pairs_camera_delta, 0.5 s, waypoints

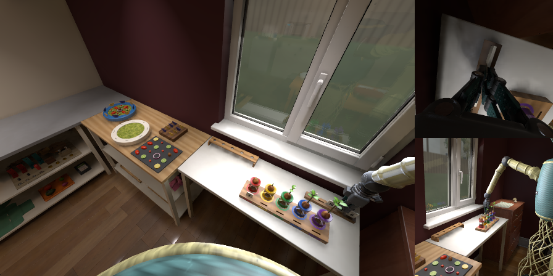R 698 353 812, 0 75 66, -59 53 -60, 4. Base. Camera 1667, 0 -75 -67

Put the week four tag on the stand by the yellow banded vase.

position x=-26 y=-74 z=-60 rotation rx=+0.5 ry=+0.0 rz=+0.0 grip=-4 | base forward=+0 left=+0 turn_left=+0.0
